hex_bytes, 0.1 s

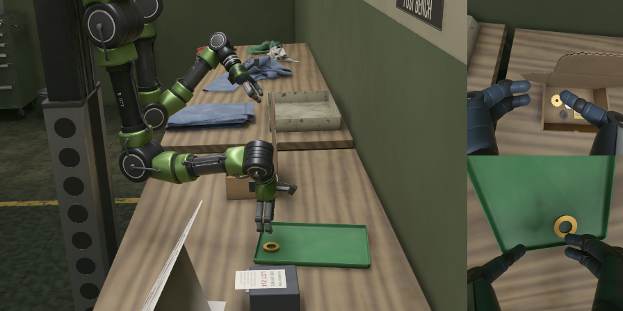R 60 764 1485, 3 100 0, -23 0 -97, 56, tips 0 -37 135, 12 36 137, -12 37 137. L 66 554 2029, 58 81 0, -3 2 -100, 40, tips 0 29 129, 12 -28 130, -12 -28 131. Base. Camera 819, -2 35 94, 100 5 0

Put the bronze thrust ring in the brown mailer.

8278628288057EB7F38CC800800800800800800800800800800800800800800800AD4800800800800800800800800800800800800
